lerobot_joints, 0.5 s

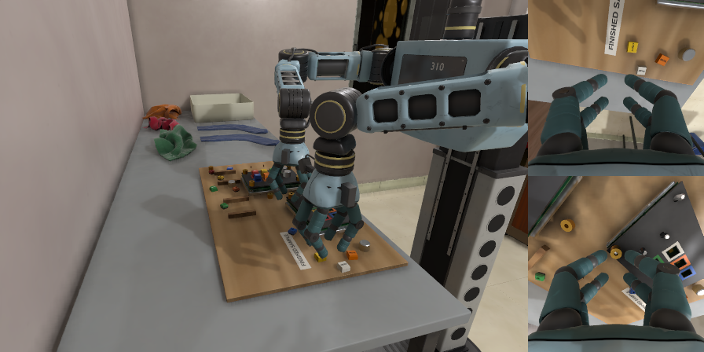R joints 92 22 -102 98 -91 76 114, 445 -22 60, 3 4 -100, -79 61 0, 22, tips 19 -19 131, 19 19 131, -19 19 131, -19 -19 132. L joints 104 53 -111 105 -85 78 -121, 472 233 92, 0 0 -100, -99 -16 0, 22, tips 19 19 131, 19 -19 131, -19 -19 131, -19 19 131. Torso joints 651. Base. Camera 693 629 403, -25 -89 -39, -96 27 0
{"right_j1.pos": 91.7, "right_j2.pos": 22.1, "right_j3.pos": -101.9, "right_j4.pos": 97.9, "right_j5.pos": -91.3, "right_j6.pos": 75.7, "right_j7.pos": 113.7, "right_grip.pos": 20, "right_thumb_x.pos": 19.0, "right_thumb_y.pos": -18.9, "right_thumb_z.pos": 131.0, "right_index_x.pos": 18.6, "right_index_y.pos": 19.2, "right_index_z.pos": 131.0, "right_middle_x.pos": -18.6, "right_middle_y.pos": 18.6, "right_middle_z.pos": 131.1, "right_ring_x.pos": -18.6, "right_ring_y.pos": -19.1, "right_ring_z.pos": 131.6, "left_j1.pos": 103.7, "left_j2.pos": 53.3, "left_j3.pos": -111.1, "left_j4.pos": 104.8, "left_j5.pos": -84.9, "left_j6.pos": 78.1, "left_j7.pos": -121.4, "left_grip.pos": 19, "left_thumb_x.pos": 18.6, "left_thumb_y.pos": 18.7, "left_thumb_z.pos": 131.2, "left_index_x.pos": 18.6, "left_index_y.pos": -19.1, "left_index_z.pos": 131.1, "left_middle_x.pos": -18.6, "left_middle_y.pos": -18.8, "left_middle_z.pos": 130.9, "left_ring_x.pos": -18.6, "left_ring_y.pos": 18.8, "left_ring_z.pos": 131.1, "t1.pos": 650.8, "forward.pos": 0.0, "left.pos": 0.0, "turn_left.pos": 0.0}

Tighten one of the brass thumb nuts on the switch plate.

{"right_j1.pos": 91.2, "right_j2.pos": 22.1, "right_j3.pos": -102.2, "right_j4.pos": 97.9, "right_j5.pos": -91.9, "right_j6.pos": 75.2, "right_j7.pos": 113.8, "right_grip.pos": 20, "right_thumb_x.pos": 19.0, "right_thumb_y.pos": -19.0, "right_thumb_z.pos": 131.0, "right_index_x.pos": 18.6, "right_index_y.pos": 18.6, "right_index_z.pos": 130.8, "right_middle_x.pos": -18.6, "right_middle_y.pos": 18.6, "right_middle_z.pos": 131.1, "right_ring_x.pos": -18.6, "right_ring_y.pos": -19.3, "right_ring_z.pos": 131.6, "left_j1.pos": 103.7, "left_j2.pos": 53.3, "left_j3.pos": -111.1, "left_j4.pos": 104.7, "left_j5.pos": -84.9, "left_j6.pos": 78.1, "left_j7.pos": -121.4, "left_grip.pos": 19, "left_thumb_x.pos": 18.6, "left_thumb_y.pos": 19.3, "left_thumb_z.pos": 131.2, "left_index_x.pos": 18.6, "left_index_y.pos": -18.9, "left_index_z.pos": 130.7, "left_middle_x.pos": -18.6, "left_middle_y.pos": -19.2, "left_middle_z.pos": 131.0, "left_ring_x.pos": -18.6, "left_ring_y.pos": 18.4, "left_ring_z.pos": 131.0, "t1.pos": 650.8, "forward.pos": 0.0, "left.pos": -0.1, "turn_left.pos": 0.0}
